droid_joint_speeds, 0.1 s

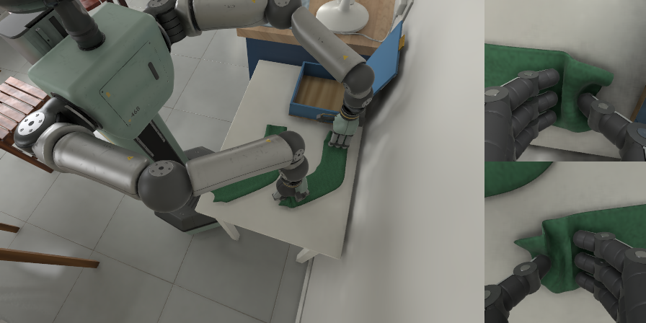R joints 97 1 -113 65 -69 15 108, 608 14 20, 3 3 -100, 66 75 5, 22, tips 0 -23 144, 23 17 147, 0 17 147, -23 17 146. L joints 98 26 -120 56 -69 22 48, 673 287 20, 1 -4 -100, -27 96 -4, 18, tips 0 21 144, 23 -15 147, 0 -15 147, -23 -15 147. Torso joints 637. Base. Camera 665 -262 829, -29 34 -89, 87 49 -10

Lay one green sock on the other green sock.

[-0.01, -0.05, -0.01, -0.09, 0.00, 0.03, -0.03, 0.84, 0.000, -0.021, 0.005, 0.000, -0.014, 0.000, 0.000, -0.014, 0.000, 0.000, -0.014, 0.000, -0.01, -0.05, 0.00, -0.05, 0.00, 0.02, 0.00, 0.93, 0.000, -0.013, 0.004, 0.000, 0.017, 0.000, 0.000, 0.016, 0.000, 0.000, 0.016, 0.000, 0.000, 0.000, 0.000, 0.00]
